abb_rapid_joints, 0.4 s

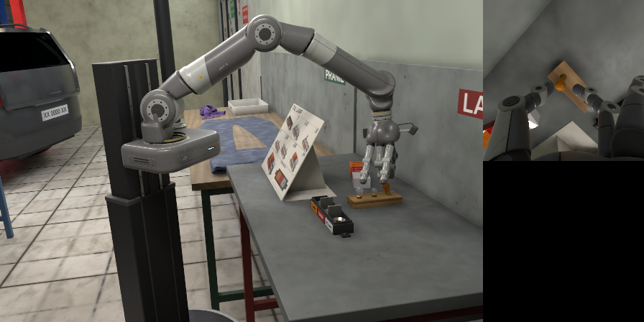R joints -31 52 6 71 -31 62 117, 655 375 91, 13 -5 -99, -2 -100 5, 35, tips 0 -30 176, 30 123 159, 0 28 178, -30 123 159. Torso joints 836. Base. Camera 1049 -925 533, -58 77 -28, 81 58 -6
MoveAbsJ [-31.4,52.2,5.8,71.2,-30.8,61.9,117.2], vmax, fine, tool0;
g_MoveTo 34.8;
Set_thumb [0.0,-30.2,175.7];
Set_index [30.3,122.9,158.6];
Set_middle [0.0,28.0,177.8];
Set_ring [-30.3,122.9,158.6];
Set_torso [835.5];
Set_base [0.0,0.0,0.0];

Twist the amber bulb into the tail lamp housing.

MoveAbsJ [-41.7,51.3,-1.7,75.8,-38.9,57.6,126.9], vmax, fine, tool0;
g_MoveTo 34.7;
Set_thumb [0.0,-29.7,175.6];
Set_index [30.3,125.4,156.2];
Set_middle [0.0,27.5,177.7];
Set_ring [-30.3,125.5,156.2];
